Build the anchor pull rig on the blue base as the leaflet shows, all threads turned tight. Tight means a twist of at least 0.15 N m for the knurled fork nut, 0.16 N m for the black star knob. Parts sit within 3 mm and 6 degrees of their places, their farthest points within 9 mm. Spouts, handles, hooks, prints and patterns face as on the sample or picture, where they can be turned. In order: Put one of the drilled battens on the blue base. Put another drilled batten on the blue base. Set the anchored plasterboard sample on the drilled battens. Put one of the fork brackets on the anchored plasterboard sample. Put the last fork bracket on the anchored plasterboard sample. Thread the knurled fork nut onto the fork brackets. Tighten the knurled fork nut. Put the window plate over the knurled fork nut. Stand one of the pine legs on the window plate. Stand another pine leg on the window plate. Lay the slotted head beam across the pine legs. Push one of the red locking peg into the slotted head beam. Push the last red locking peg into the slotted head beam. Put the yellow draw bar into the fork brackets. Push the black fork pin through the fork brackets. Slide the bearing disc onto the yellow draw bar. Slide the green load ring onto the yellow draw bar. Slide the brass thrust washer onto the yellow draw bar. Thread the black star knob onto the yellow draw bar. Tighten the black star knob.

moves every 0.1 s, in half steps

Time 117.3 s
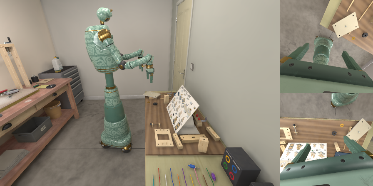C523 R518604562500600500478500597110e451566584 L499601665500600500522500402110e432561691

hold
hold
L500500500500502498500
L504502501499504496500
R498498500 L507504503501506494500
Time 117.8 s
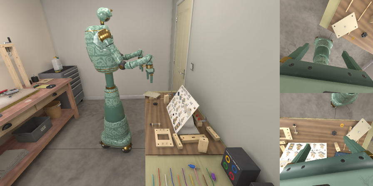C523 R518604562500600500478500597110e452566584 L500602665502600500520500402110e432561692

L509504502500510492500e495504505
L511504504500514490500e493506506
L515506503501518487500e492506512
L519506504503520483500e491506516
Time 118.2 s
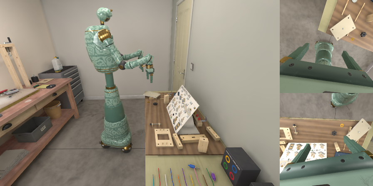C523 R517604562500600500478500597110e451566584 L503603666511599500508499400110e431562694

L522506506504524479500e488506519
L526506505505530476500e488508523
L529504504507534474500e487508525
L533500503508538470500e485508526
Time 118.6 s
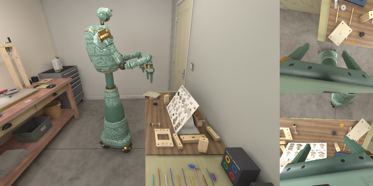C523 R517604562500600500478500597110e451566584 L509604667530596500485505401110e429564698

L535496503513542465500e484508530
L537492502518548461500e482508532
L539484500522552459500e483508534
L542472495527556453500e484506538
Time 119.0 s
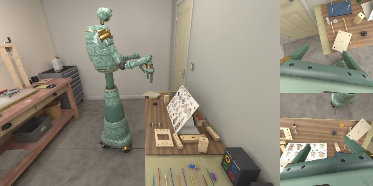C523 R517604562500600500478500597110e451566584 L518602667556583497454529416110e426565705

L545456491534562446500e486502542
L546438486541566440500e489498545
L543420481546566435500e496492550
L537400474550566428500e504486556
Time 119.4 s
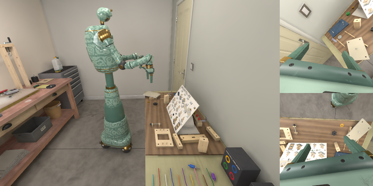C523 R517604562500600500478500597110e451566584 L528586663584552484446574460110e424565715

L529382465557568421500e513478561
L514370458560568416500e519468563
L494366452561568413500e524458566
L470370447565568411500e527450568
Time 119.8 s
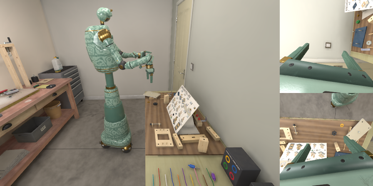C523 R517604562500600500478500597110e451566584 L529558653587510452500598520110e428558728

L444386446567568408500
L421410453567568408500
L405440465567568412500
L393468480568568416500
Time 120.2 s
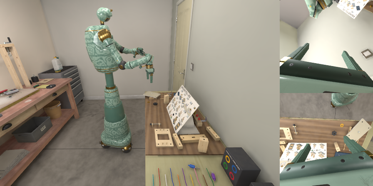C523 R517604562500600500478500597110e451566584 L511542644553496415574552543110e433544743

L390490501567570420500
L394508529568570426500e509410561
L406520557568566433500e503402561
L422522586568562443500
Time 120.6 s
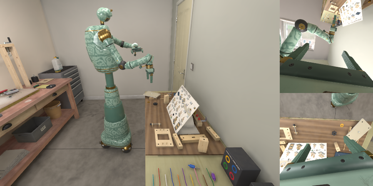C523 R518604562500600500478500597110e451566584 L489545652511528405599488508110e434526757

L441520608569556451500
L456512622567548459500
L468502629565540470500
L475492634563532477500
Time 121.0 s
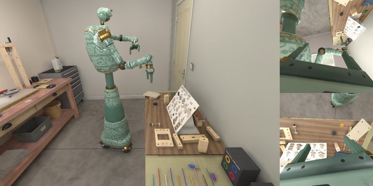C523 R517604562500600500478500597110e451566584 L479547680496570429587468463110e429505767

L479484635557524480500
L481476631554518485500
L479470623549514490500
L477466613545510492500
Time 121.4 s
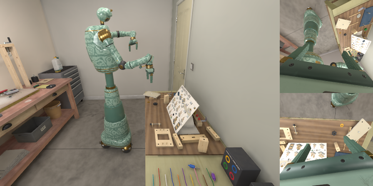C523 R517604562500600500478500597110e451566584 L474542708498592461578477442110e419492772

L476464601540506496500e459458511
L476462591534502497500e459462509
L474462579530498498500
L473466567527496501500
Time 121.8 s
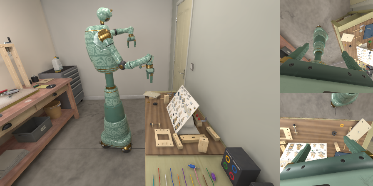C523 R517604562500600500478500597110e451566584 L469535725500599483577489437110e409485775

L477470556522496499500
L481474545518496500500
L483478536513496501500
L485482528510498500500
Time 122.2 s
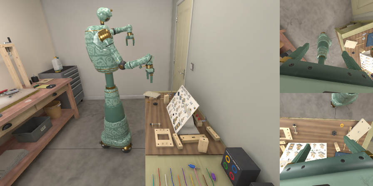C523 R517604562500600500478500597110e451566584 L464530737500600497579498439110e403483776

L490486519508498498500
L494492509504498499500
L497496505
hold
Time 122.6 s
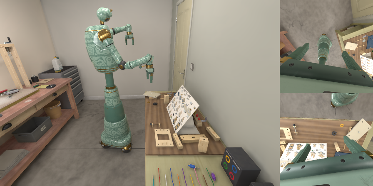C523 R517604562500600500478500597110e451566584 L463528739500600500579500439110e401483776

hold
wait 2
R500500498
R496502493494498501500
R494504481488496501500
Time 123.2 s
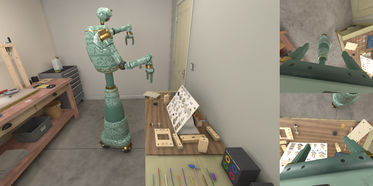C523 R517604561499600497477503597110e451566584 L463528739500600500579500439110e401482776

R489504470480494500500e483508489
R486504462471492500500e476512483
R484502452463488500500e471514480
R484500444457484501500e464514477
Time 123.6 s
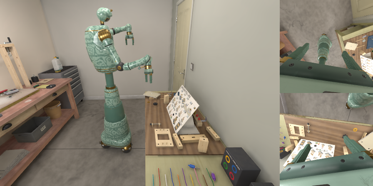C523 R514605551501596473469526592110e446568581 L463528739500600500579500439110e401483776

R486494442451480500500e459514472
R488488445444474497500e451514470
R492480453442468496500e442514467
R499474467440460494500e437510462
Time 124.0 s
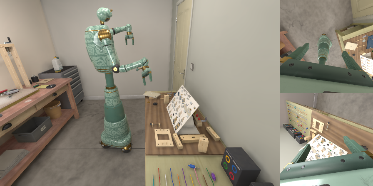C523 R512602541510580441455556569110e436571574 L463528739500600500579500439110e401483776

R504472491439450490500e430508458
R516462517440444486500e432502457
R544418536438450476500e469496458
R576358541440468459500e525490464
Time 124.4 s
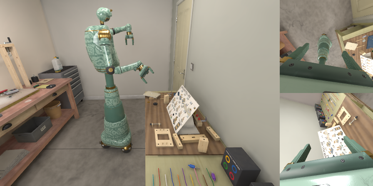C523 R519587545549536421450586509110e424572565 L463528739500600500579500439110e401482776

R589314543445484444500e566484472
R577288547447490433500e583476474
R553274556446490426500e586470474
R523268571444490420500e586462474
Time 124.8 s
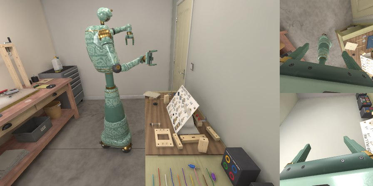C523 R534540557558474423500595468110e440567559 L463528739500600500579500439110e401483776

R490272586445488415500e586454472
R459286598445486412500e581448469
R432308606442484410500e577442467
R407338614440480408500e572434464
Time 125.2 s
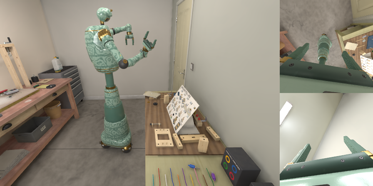C523 R523495580527416453558553438110e458556553 L463528739500600500579500439110e401483776

R385374616437478407500e566428464
R371414613434478408500e558424463
R367456606430478410500e549420461
R373496594429476415500e541418461
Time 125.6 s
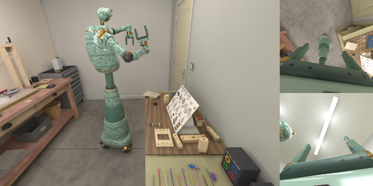C523 R495481605467405501579472445110e470541546 L463528739500600500579500439110e401482776

R385534577426478420500e533416460
R402566557422480422500e524418460
R422590535419484427500e514420460
R441604512422490429500e508418461
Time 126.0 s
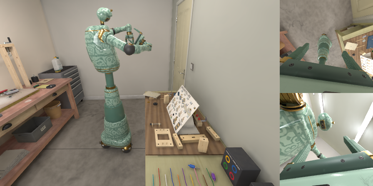C523 R475498616422450538550414491110e475524537 L463528739500600500579500439110e401483776

R454600493433492424500e505418466
R467588480448494417500e502418471
R486578470460494415500e496420472
R506572460464496418500e491428475
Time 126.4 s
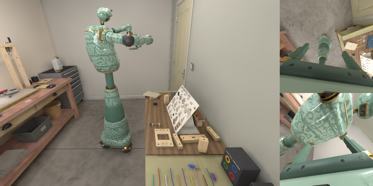C523 R470518611411520541492404528110e475506530 L463528739500600500579500439110e401483776

R525566452465496422500e484436475
R539558445468496425500e482442475
R548546439469498431500e477446478
R554534437470498437500e475458477
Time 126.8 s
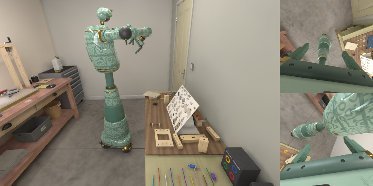C523 R479530598436572529445432548110e471493525 L463528739500600500579500439110e401483776

R559522439474498442500e475464481
R559512443477500448500e476468483
R556504445478500454500e476476483
R552496448479500457500e479478486
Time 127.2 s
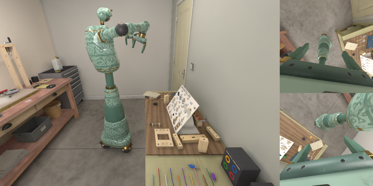C523 R491532587465592516426463556110e465487520 L463528739500600500579500439110e401482776

R547492453482500463500e479482486
R540490459485502468500e481486490
R532488467486502472500
R527488472489500478500
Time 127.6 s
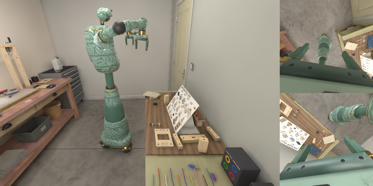C523 R501530577492600503420492560110e461484518 L463528739500600500579500439110e401483776

R520490477492500483500
R513492485494502489500
R509496492497500495500
R504498497
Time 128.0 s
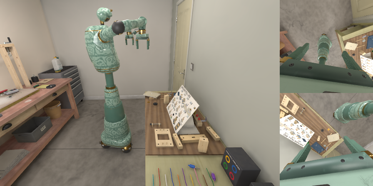C523 R504528574500600500420500560110e460483517 L463528739500600500579500439110e401483776

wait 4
R498498500
hold
hold
hold
B502498500
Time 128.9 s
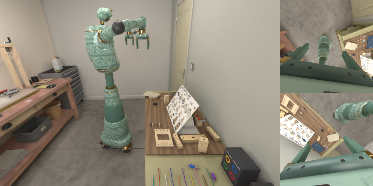C523 R504528574500600500420500560110e460483517 L463528739500600500579500439110e401483776

B507495501
B512492501
R505502497 B516488501
B520485502
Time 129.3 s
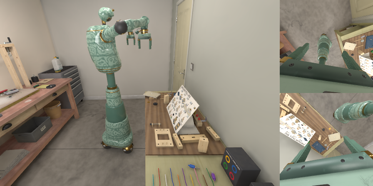C523 R510528572500600500420500560110e465483515 L469528736500600499580499439110e406483773

B523483503
B525481503
B527480503
B528480503
